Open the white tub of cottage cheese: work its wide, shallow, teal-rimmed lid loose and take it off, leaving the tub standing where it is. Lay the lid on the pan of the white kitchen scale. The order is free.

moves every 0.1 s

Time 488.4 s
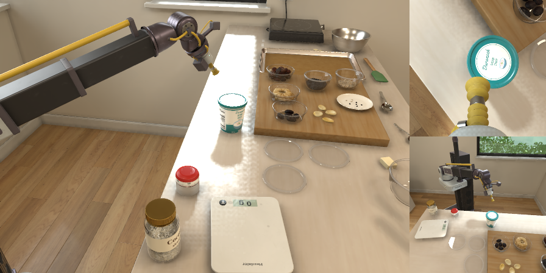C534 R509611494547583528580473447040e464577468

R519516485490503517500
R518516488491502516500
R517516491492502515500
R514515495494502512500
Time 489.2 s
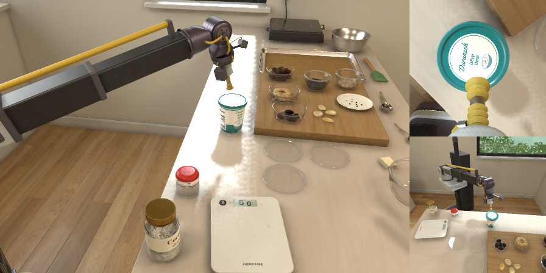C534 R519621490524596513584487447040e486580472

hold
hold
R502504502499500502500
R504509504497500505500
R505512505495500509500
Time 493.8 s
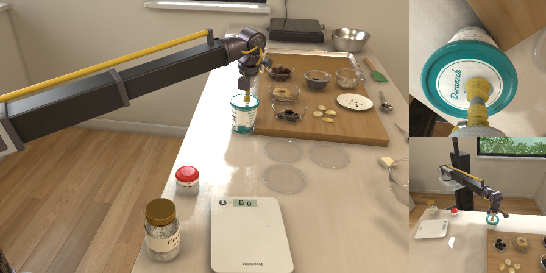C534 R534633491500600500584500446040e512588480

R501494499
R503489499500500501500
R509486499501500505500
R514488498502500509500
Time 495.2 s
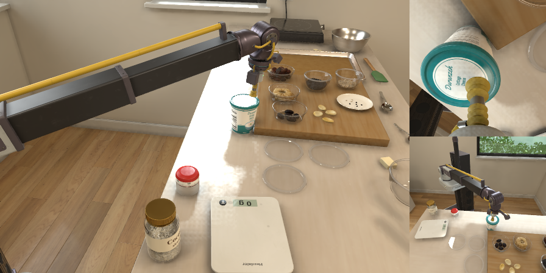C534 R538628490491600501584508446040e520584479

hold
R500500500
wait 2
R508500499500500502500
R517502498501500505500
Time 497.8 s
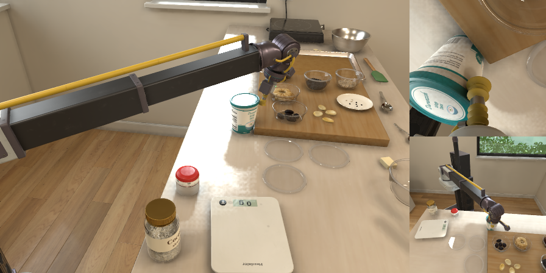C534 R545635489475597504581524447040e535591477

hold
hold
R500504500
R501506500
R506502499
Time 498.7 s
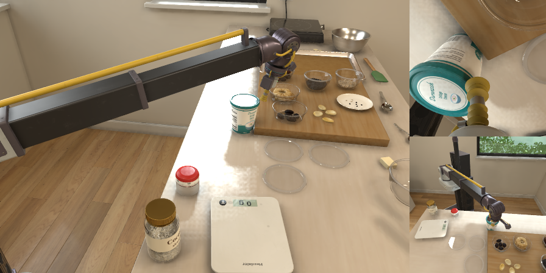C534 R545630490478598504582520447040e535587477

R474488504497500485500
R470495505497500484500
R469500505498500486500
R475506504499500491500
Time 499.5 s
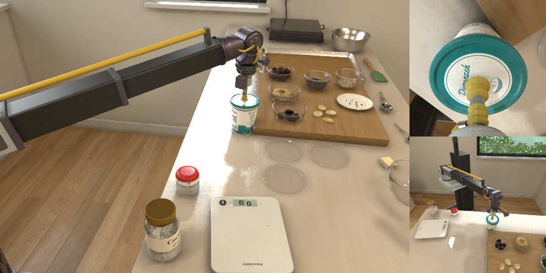C534 R531632492500600500584500446000e510588480

R500503500
hold
R500502500
hold
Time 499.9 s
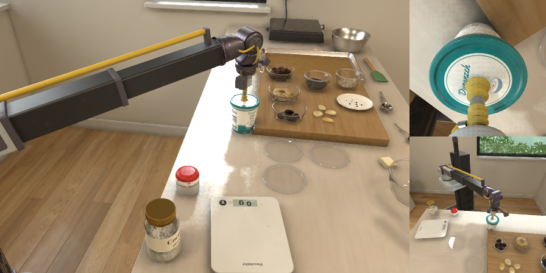C534 R531632492500600500584500446000e510588480

hold
R495502501
R489502501500499500500
R481502502
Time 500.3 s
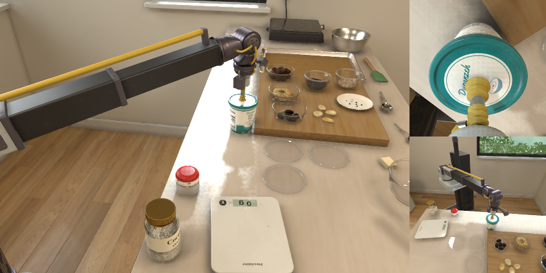C534 R530633492500600500584500446000e508588480

R477502503500498500500
R479502503
R485501502
R492500501
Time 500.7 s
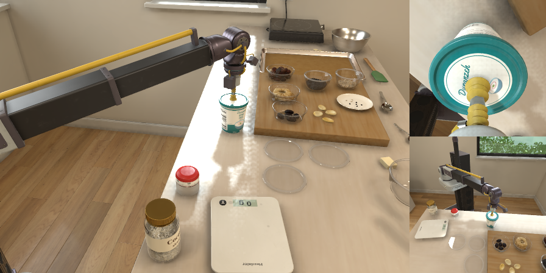C534 R523633493500600500585500448000e501588481

R496498500
R498492500
R499485500
R500478500
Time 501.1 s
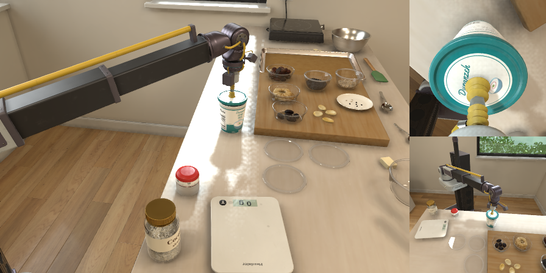C534 R521630493500600500585500448000e500586481

R500475500
R500481500
hold
hold
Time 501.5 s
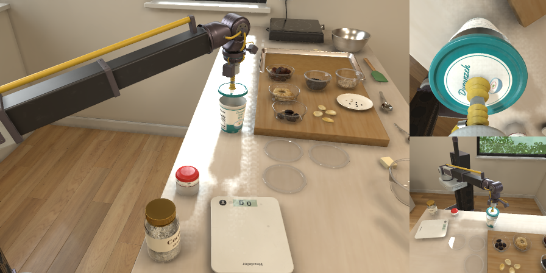C534 R521623493500600500585500448000e500580481

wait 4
R501499499
hold
hold
R500500500
hold
hold
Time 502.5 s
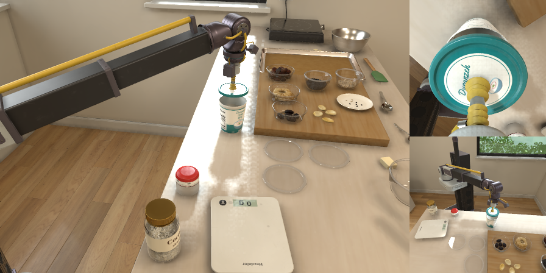C534 R522623493500600500585500448000e500579481

R500497488501501499500
R501493475502502497500
R501490460504504492500
R500490454506505488500
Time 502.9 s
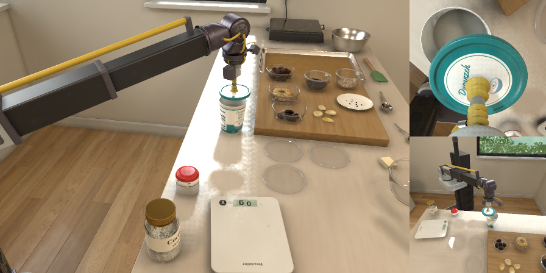C534 R522621485504600502584498446000e498578472

R500491454507505484500
R500493455508505482500
R501495460508505481500
R501496461508505480500
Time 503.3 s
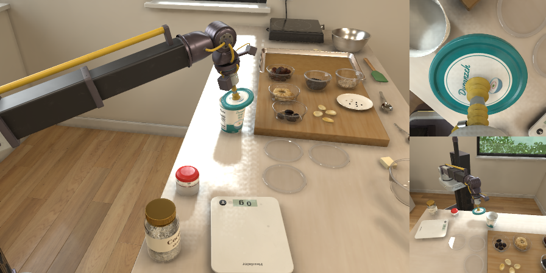C534 R523618466530595513577484438000e487578452

R501496461508505480500
R500497459507505480500
R501497456507505481500
R501498451506506482500
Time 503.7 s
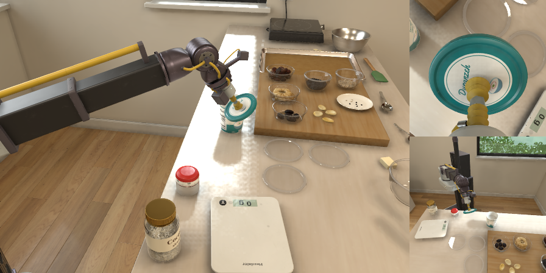C534 R523617449554582519567472431000e475582434

R501499445504507486500
R501501441502508491500
R502502438501508496500
R502503437500508501500
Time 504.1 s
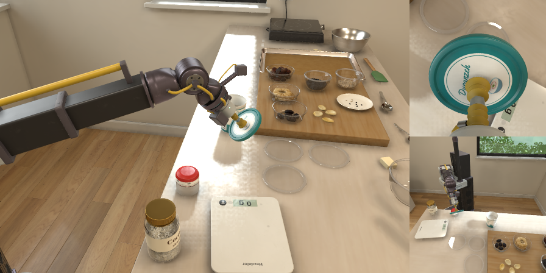C534 R524617429565575516557467425000e469586415

R501504439498508507500
R501506440497508513500
R501508446497508517500
R501510452498507519500
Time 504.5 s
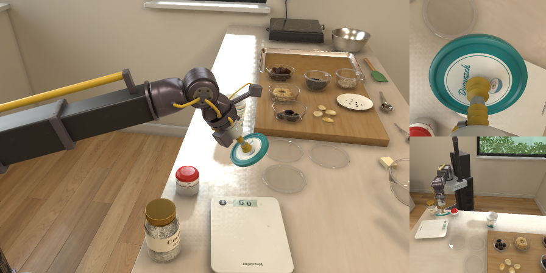C534 R524619406555583508553473420000e474584399

R501512459498506520500
R501514461498505521500
R501517463498505521500
R501521464499505521500
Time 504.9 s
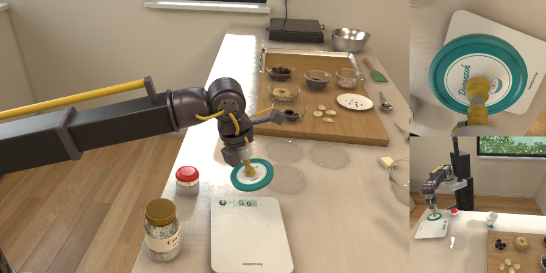C534 R525625389527596502552487416000e486584388

R501529464499505521500
R501536466499505520500
R500542471499504516500
R500544478500503511500
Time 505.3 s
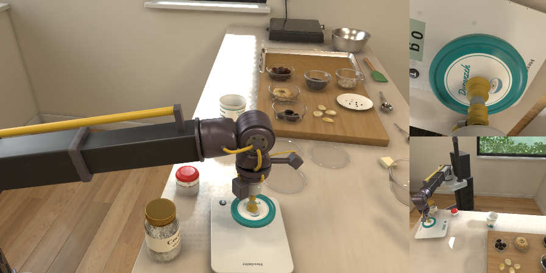C534 R525640376503600500549498413000e498593377

R500540487500502506500
R500532493
R500523497
R500516499
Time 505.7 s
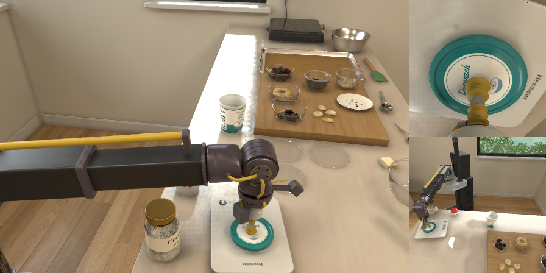C534 R525651374500600500548500412000e501605374

R500512500
R500509500500500500530
hold
hold
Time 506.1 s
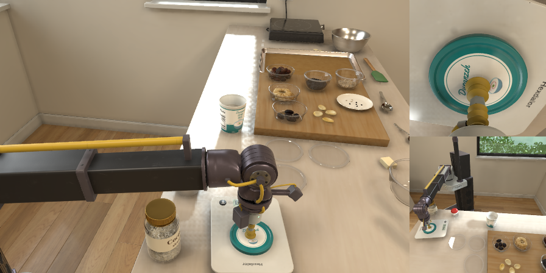C534 R525654374500600500548500412000e501608374

hold
hold
hold
hold
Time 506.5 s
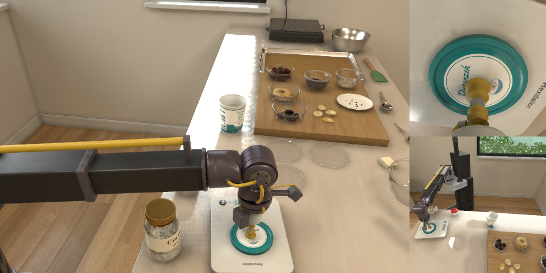C534 R525654373500600500548500412040e501608374

hold
hold
hold
R499490500
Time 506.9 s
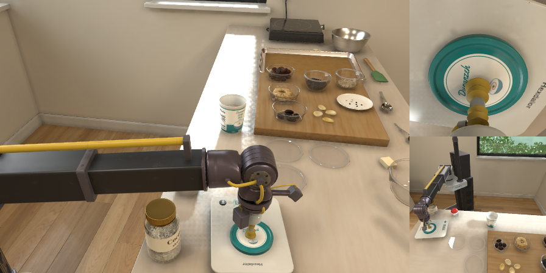C534 R525654373500600500548500412040e501608374

R498479500500500499500
R495468500500500494500
R493463500500500488500
R490464500500500483500
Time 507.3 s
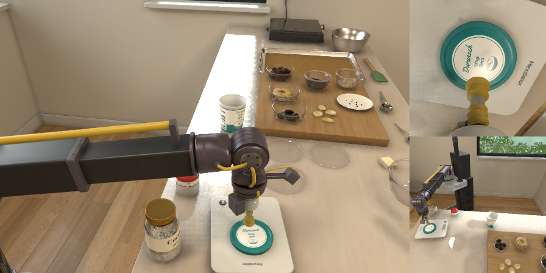C534 R524644373507600500548496412040e496599374

R490468501500500481500
R489472501499500480500
R489475500499500480500
R488475500499500479500
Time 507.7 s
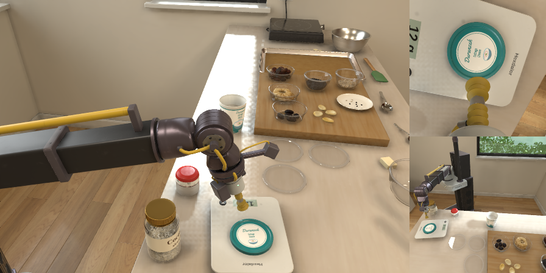C534 R520633374532595499545484412040e480591374

R487475500500500479500
R485474500500500480500
R484475500500500483500
R483476500499500488500
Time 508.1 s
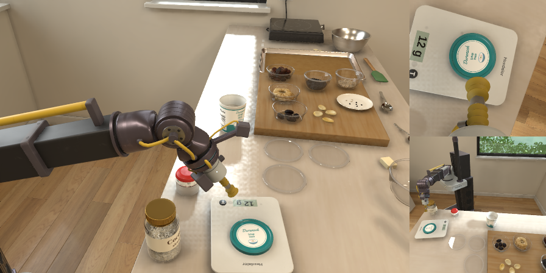C534 R514621374558582499539472412040e463588374

R485480501499500493500
R492487500500500496500
R497494500
hold
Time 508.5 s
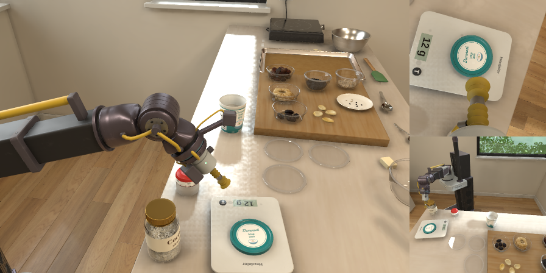C534 R511617374562579499537470412040e456585375

hold
hold
hold
hold
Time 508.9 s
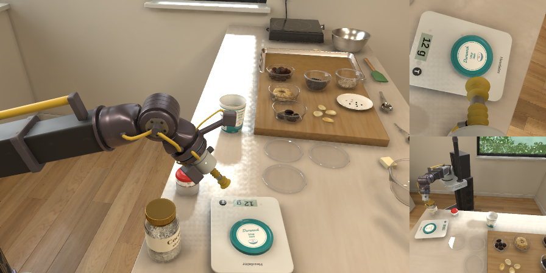C534 R511617374562579499537470412040e456585375

hold
hold
hold
hold
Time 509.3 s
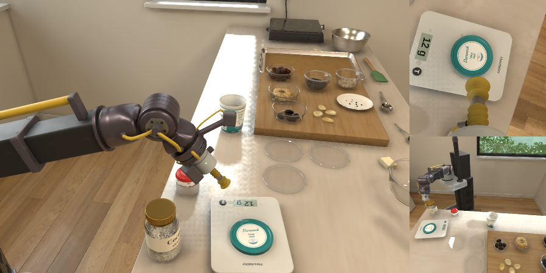C534 R511617374562579499537470412040e456585375

done
